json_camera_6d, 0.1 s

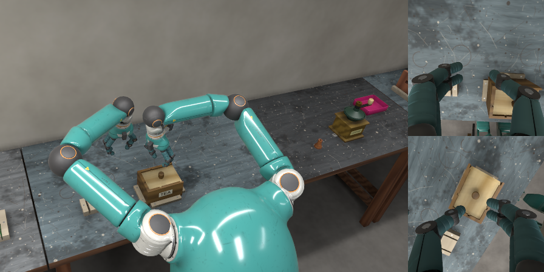R -163 83 1477, 0 62 78, 84 43 -35, 35, tips 0 -27 146, 12 26 146, -12 25 147. L -324 47 1528, -22 62 75, 88 -20 42, 44, tips 0 31 145, 12 -30 146, -12 -30 146. Base. Camera 1227, 12 -75 -65
{"right": {"position": [-0.163, 0.083, 1.477], "rotation": [0.550, -0.655, 0.518, 0.835, 0.428, -0.345], "gripper": 0.035, "thumb": [0.000, -0.027, 0.146], "index": [0.012, 0.026, 0.146], "middle": [-0.012, 0.025, 0.147]}, "left": {"position": [-0.324, 0.047, 1.528], "rotation": [-0.413, -0.756, 0.508, 0.884, -0.199, 0.422], "gripper": 0.044, "thumb": [0.000, 0.031, 0.145], "index": [0.012, -0.030, 0.146], "middle": [-0.012, -0.030, 0.146]}, "base": [0.000, 0.000, 0.000]}

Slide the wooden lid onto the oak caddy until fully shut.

{"right": {"position": [-0.161, 0.075, 1.470], "rotation": [0.550, -0.655, 0.518, 0.835, 0.428, -0.346], "gripper": 0.035, "thumb": [0.000, -0.027, 0.146], "index": [0.012, 0.026, 0.147], "middle": [-0.012, 0.026, 0.147]}, "left": {"position": [-0.324, 0.046, 1.528], "rotation": [-0.412, -0.757, 0.507, 0.884, -0.199, 0.422], "gripper": 0.045, "thumb": [0.000, 0.031, 0.145], "index": [0.012, -0.030, 0.146], "middle": [-0.012, -0.030, 0.146]}, "base": [0.000, 0.000, 0.000]}
